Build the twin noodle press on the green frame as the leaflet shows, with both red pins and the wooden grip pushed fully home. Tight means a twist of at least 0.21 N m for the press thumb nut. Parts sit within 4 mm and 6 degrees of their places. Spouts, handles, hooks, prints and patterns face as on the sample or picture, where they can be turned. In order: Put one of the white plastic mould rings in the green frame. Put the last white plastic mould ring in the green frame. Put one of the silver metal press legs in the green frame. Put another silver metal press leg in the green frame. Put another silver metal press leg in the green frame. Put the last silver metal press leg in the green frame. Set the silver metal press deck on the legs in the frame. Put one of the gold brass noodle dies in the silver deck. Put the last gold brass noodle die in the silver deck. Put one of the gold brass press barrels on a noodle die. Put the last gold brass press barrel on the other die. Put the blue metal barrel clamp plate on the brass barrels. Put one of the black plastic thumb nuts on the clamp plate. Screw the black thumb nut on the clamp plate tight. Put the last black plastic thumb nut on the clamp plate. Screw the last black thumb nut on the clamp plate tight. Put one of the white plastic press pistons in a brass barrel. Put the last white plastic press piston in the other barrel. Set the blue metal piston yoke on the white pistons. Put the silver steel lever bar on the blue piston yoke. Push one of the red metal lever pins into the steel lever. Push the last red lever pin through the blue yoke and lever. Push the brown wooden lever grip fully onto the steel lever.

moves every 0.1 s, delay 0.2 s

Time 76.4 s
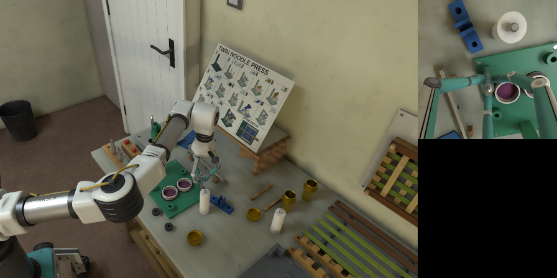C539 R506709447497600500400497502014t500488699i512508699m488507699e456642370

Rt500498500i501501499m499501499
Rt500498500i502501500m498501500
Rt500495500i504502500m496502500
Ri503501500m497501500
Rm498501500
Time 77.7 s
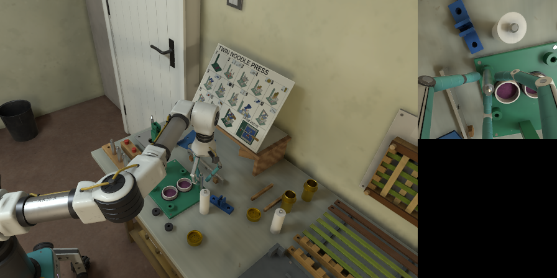C539 R506708447497600500400497502029t500479699i518511699m482510699e456642370

R470457496
R452467493
R439479491e496488464
R432487490e495490463
R430493490500500500500e495492467
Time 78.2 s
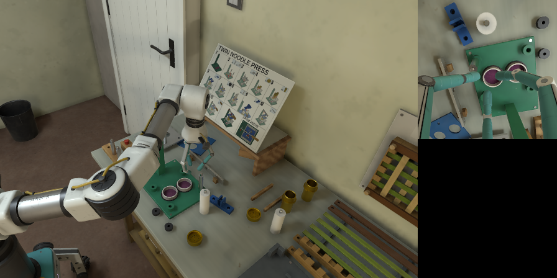C539 R495692445498600500400498502030t500479699i519511699m481511699e455634365

R428496491e495494471
R429498495e495494477
R429498500
R430498508499500500500
R431498516
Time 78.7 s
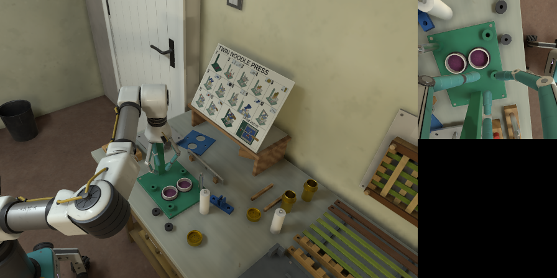C539 R464690441499600501400499502030t500479699i519511699m481511699e452629350

R434499526e499488523
R439499534e499487533
R445499543e498487545
R450498550e497489552
R456499556e495492558
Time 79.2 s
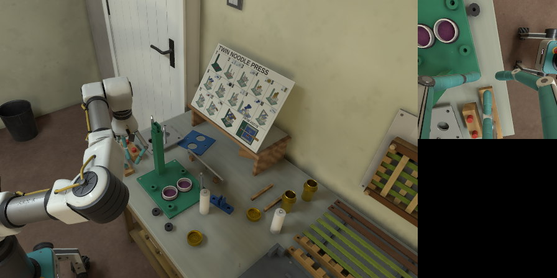C539 R439690449499600500400499502030t500479699i519511699m481511699e451625357

R461499560501499500500e492494561
R465500562e489497563
R466502562e486498561
R467507561
R469511557
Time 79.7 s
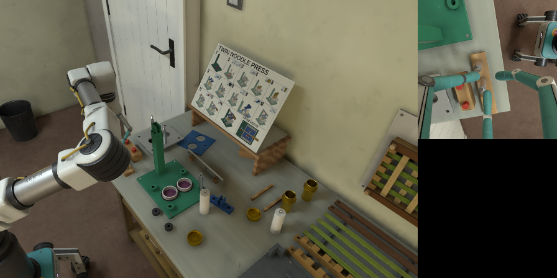C539 R420690474499600500400499501030t500479699i519511699m481511699e446620387

R476517544
R484518530501501499500
R491513515
hold
hold
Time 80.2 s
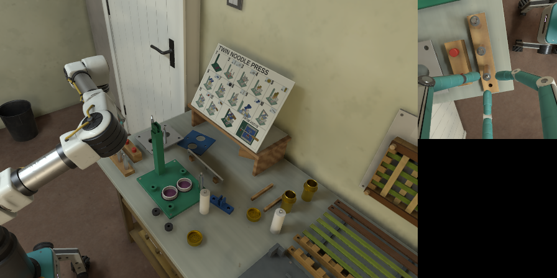C539 R411696491500600500400500501030t500479699i519511699m481511699e440623404

hold
hold
R499508500
R499517501e502507503
R499527501
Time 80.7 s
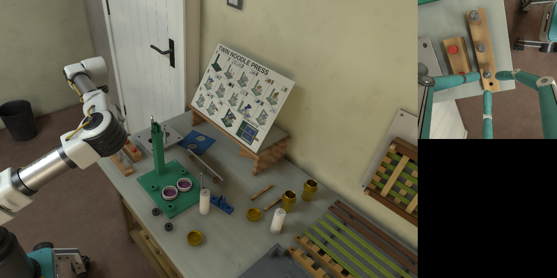C539 R411697492500600501400500502030t500479699i519511699m481511699e440623404

R499531501
R499530500
R498526500500499500500
R499517500
hold
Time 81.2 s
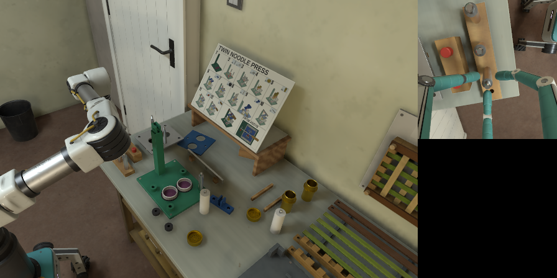C539 R411708492500600501400500502030t500479699i519511699m481511699e442627405

hold
R498500501
hold
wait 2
Rt500502500i498499500m502499500
R499499500t500504500i496498500m504498500
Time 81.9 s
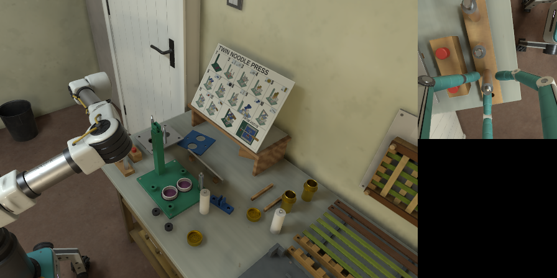C539 R411711492500600500400500501030t500479699i519511699m481511699e442630406

Rt500504500i496498500
Rt500504500i496498500m504498500
Rt500504500i496497500m503498500
Rt500504500i496497500m503498500
Rt500504500i496497500m503498500
Rt500499500i501500500m499500500
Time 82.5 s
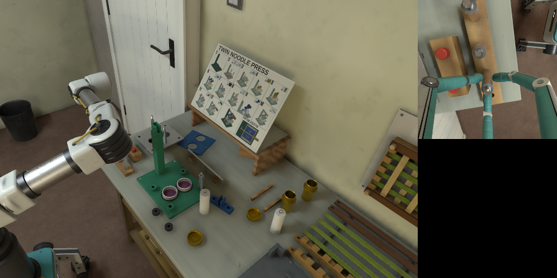C539 R411711492500600501400500501018t500485699i513508699m487508699e443630406

Rt500505498i492495497m507496497
Rt500512496i485491494m515491494
Rt500517494i479488491m520488492
hold
Rm519489492
Rt500512496i484490493m516491494
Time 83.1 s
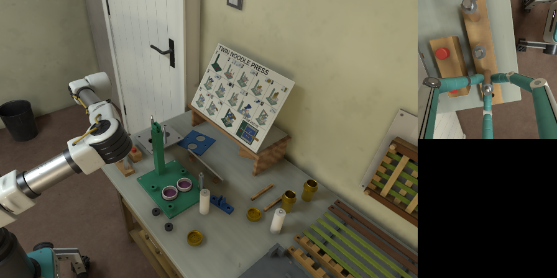C539 R411711492500600500400500501013t500487699i511506699m489507699e443630406

Rt500510497i487491494m513492495
hold
hold
R499489501
R500477501e496488499
